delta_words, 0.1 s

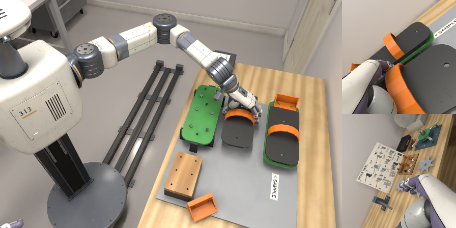R -305 552 113, 97 20 14, 7 29 -95, 96, tips 15 -12 123, 21 106 124, 4 106 125, -13 107 122, -28 104 102. L 265 784 649, 3 100 -3, -95 4 31, 96, tips 15 18 119, 21 -108 122, 4 -105 125, -12 -106 121, -28 -105 102. Base. Camera 880, -1 76 65, 100 1 0

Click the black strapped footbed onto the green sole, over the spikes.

R left 1 L left 32 up 18 away 8 close 1t497492502i500507502m500510501r501504501l500499499 B500500500
